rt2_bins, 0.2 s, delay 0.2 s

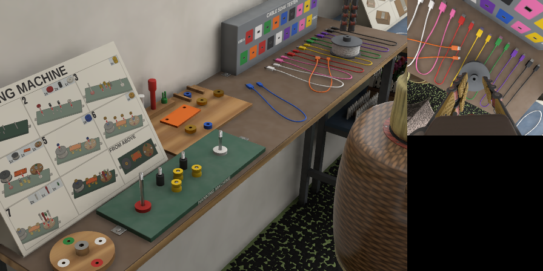R 473 -649 104, 0 2 -100, 49 -87 -1, 37. Base. Camera -178 1136 761, 48 -71 -51, -83 -56 0

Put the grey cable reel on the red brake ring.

0 128 128 128 128 128 128 183 128 128 128
